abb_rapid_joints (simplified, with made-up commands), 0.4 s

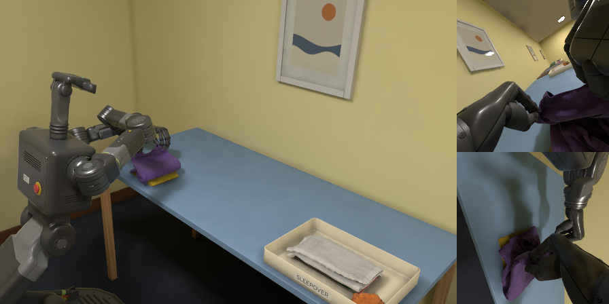R joints 114 -20 -96 71 71 -101 51, 470 137 891, 0 -60 -80, 90 34 -26, 0, tips 16 36 126, 21 51 126, 9 51 127, -13 47 122, -28 48 109. L joints 76 35 -52 61 133 -68 -65, 625 125 889, 0 -66 -76, -24 73 -64, 0, tips 13 -39 123, 21 -49 125, 5 -50 126, -12 -47 122, -27 -49 109. Torso joints 168. Base. Camera -558 -1467 1721, 66 64 -40, 71 -71 3
T_ROB_R: MoveAbsJ [114.1,-19.5,-95.6,71.1,71.5,-101.2,50.9], v10, fine, tool0;
T_ROB_R: g_MoveTo 0.0;
T_ROB_R: Set_thumb [15.8,36.2,125.7];
T_ROB_R: Set_index [20.7,51.0,125.8];
T_ROB_R: Set_middle [8.8,51.5,127.3];
T_ROB_R: Set_ring [-12.5,46.8,122.0];
T_ROB_R: Set_little [-27.8,48.5,109.2];
T_ROB_L: MoveAbsJ [75.7,35.1,-51.7,60.9,132.9,-68.0,-65.2], v10, fine, tool0;
T_ROB_L: g_MoveTo 0.0;
T_ROB_L: Set_thumb [13.0,-38.8,123.5];
T_ROB_L: Set_index [20.8,-48.6,125.1];
T_ROB_L: Set_middle [5.4,-50.1,126.2];
T_ROB_L: Set_ring [-12.0,-47.3,121.7];
T_ROB_L: Set_little [-27.2,-48.6,109.5];
Set_torso [168.4];
Set_base [0.0,0.0,0.0];

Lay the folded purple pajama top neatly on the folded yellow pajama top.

T_ROB_R: MoveAbsJ [110.9,-17.5,-95.6,72.7,70.3,-96.6,49.0], v80, fine, tool0;
T_ROB_R: Set_thumb [18.6,73.0,108.0];
T_ROB_R: Set_index [19.2,32.2,116.9];
T_ROB_R: Set_middle [4.6,37.8,120.0];
T_ROB_R: Set_ring [-12.5,46.7,122.0];
T_ROB_R: Set_little [-27.7,49.2,109.2];
T_ROB_L: MoveAbsJ [72.8,33.5,-49.9,57.2,134.1,-69.4,-69.8], v60, fine, tool0;
T_ROB_L: Set_thumb [18.7,-66.7,110.4];
T_ROB_L: Set_index [19.1,-30.7,117.2];
T_ROB_L: Set_middle [5.1,-39.3,120.7];
T_ROB_L: Set_ring [-12.0,-48.0,121.7];
Set_base [0.0,0.1,0.0];
